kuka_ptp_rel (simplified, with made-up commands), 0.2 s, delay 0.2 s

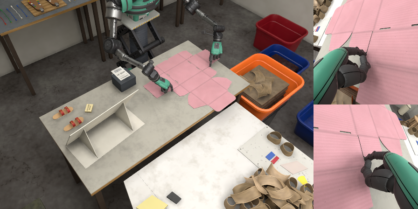R joints 31 35 -15 76 60 -72 -45, 550 -301 13, -4 -5 -100, 69 72 -7, 0, tips 33 78 95, 29 108 122, 5 40 64, -10 37 59, -22 38 54. L joints 40 28 -31 75 57 -68 -36, 571 177 13, -4 6 -100, -62 78 7, 0, tips 33 -78 95, 28 -109 122, 5 -40 64, -10 -38 58, -22 -38 54. Torso joints 286. Base. Camera 1417 -1198 1341, -47 45 -76, 69 72 1

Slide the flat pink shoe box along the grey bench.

R: PTP_REL {A1 -0.25, A2 -0.83, A3 -1.17, A4 1.66, A5 -0.39, A6 -0.32, A7 0.04}
R: SET_index({index_x 0.1, index_y 0.6, index_z -0.9})
L: PTP_REL {A1 -1.79, A2 2.65, A3 1.58, A4 1.47, A5 2.30, A6 -0.53, A7 -2.23}
